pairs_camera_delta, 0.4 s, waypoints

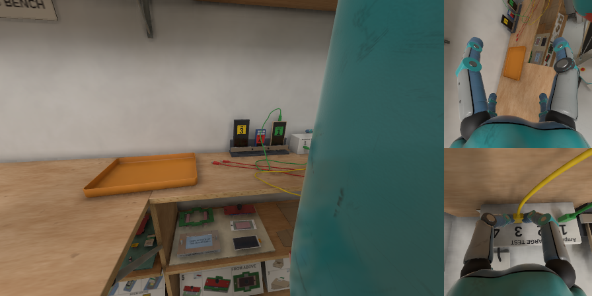R 487 -15 708, -13 47 87, -76 -61 22, 101, tips 0 -16 122, 17 0 122, 0 98 106, -98 0 106. L -246 -158 -40, 39 26 88, 85 26 -46, 126, tips 0 73 123, 73 0 123, 0 -73 123, -73 0 123. Base. Head -57 20. Camera 280, 0 -94 -34

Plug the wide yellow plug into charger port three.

R: position x=-2 y=-4 z=+9 rotation rx=+0.1 ry=+0.0 rz=+0.0 grip=-15 thumb thumb_x=+0 thumb_y=+14 thumb_z=-7 index index_x=-21 index_y=+0 index_z=-11 middle middle_x=+0 middle_y=+0 middle_z=+0 ring ring_x=+0 ring_y=+0 ring_z=+0 | L: position x=+0 y=+0 z=+0 | base forward=+0 left=+0 turn_left=+0.0
